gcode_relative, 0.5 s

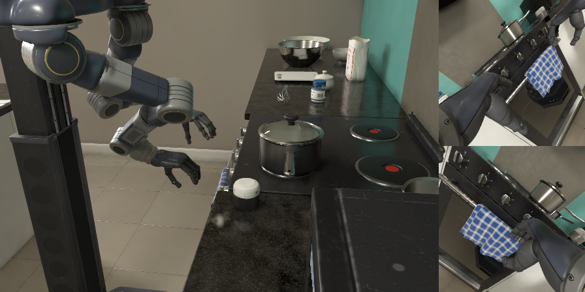R 239 149 813, 37 7 -93, 91 16 37, 45, tips 15 17 124, 21 77 125, 4 77 125, -13 77 122, -28 79 109. L 217 435 839, 37 -21 -91, -78 45 -43, 96, tips 15 12 123, 21 -102 126, 4 -106 125, -12 -107 122, -27 -102 104. Camera 549 -954 1436, -16 90 -40, 99 17 -2

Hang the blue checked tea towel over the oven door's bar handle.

T1 G91 G1 X0.9 Y-78.7 Z67.1 A0.0 B0.0 C0.0 S44.7
